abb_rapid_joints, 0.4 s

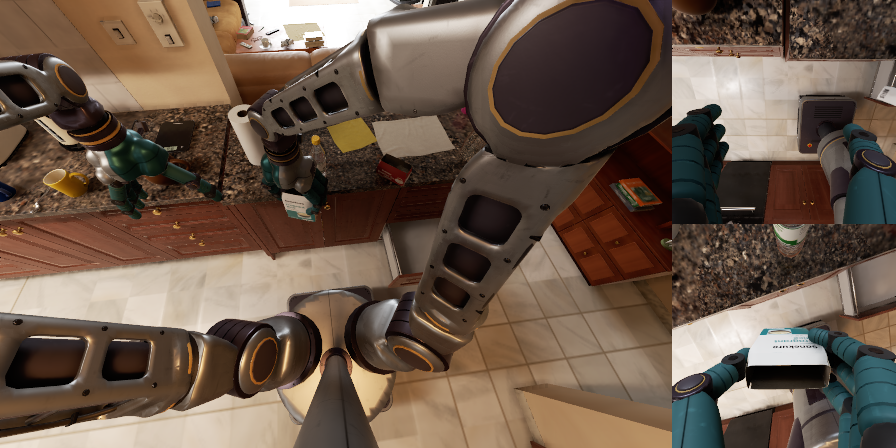R joints -49 22 -13 117 -19 51 157, 489 72 1057, 8 -1 -100, -31 -95 -1, 107, tips 0 -65 232, 37 52 234, 0 71 235, -37 47 233. L joints -13 -2 -27 111 -22 68 84, 476 436 1138, -1 0 -100, 0 -100 0, 202, tips 0 120 232, 37 -117 234, 0 -117 234, -37 -117 234. Torso joints 33. Camera 37 -5 1715, 45 -6 -89, -12 -99 0
T_ROB_R: MoveAbsJ [-48.7,22.5,-12.9,116.8,-18.6,51.3,156.7], vmax, fine, tool0;
T_ROB_R: g_MoveTo 107.5;
T_ROB_R: Set_thumb [0.0,-64.7,231.6];
T_ROB_R: Set_index [36.8,52.2,234.2];
T_ROB_R: Set_middle [0.0,71.1,235.0];
T_ROB_R: Set_ring [-36.8,47.3,233.0];
T_ROB_L: MoveAbsJ [-13.4,-2.0,-27.3,110.9,-22.1,67.6,84.1], vmax, fine, tool0;
T_ROB_L: g_MoveTo 201.7;
T_ROB_L: Set_thumb [0.0,119.6,231.8];
T_ROB_L: Set_index [36.8,-116.9,234.5];
T_ROB_L: Set_middle [0.0,-116.9,234.5];
T_ROB_L: Set_ring [-36.8,-116.9,234.5];
Set_torso [32.9];

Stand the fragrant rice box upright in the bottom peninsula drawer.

T_ROB_R: MoveAbsJ [-45.8,19.0,-18.6,126.4,-21.6,44.7,160.9], vmax, fine, tool0;
T_ROB_R: g_MoveTo 92.6;
T_ROB_R: Set_thumb [0.0,-46.8,229.6];
T_ROB_R: Set_index [36.9,51.0,234.0];
T_ROB_R: Set_middle [0.0,43.9,232.8];
T_ROB_R: Set_ring [-36.9,47.6,233.0];
T_ROB_L: MoveAbsJ [-13.5,-2.2,-27.2,111.1,-22.3,67.4,84.3], vmax, fine, tool0;
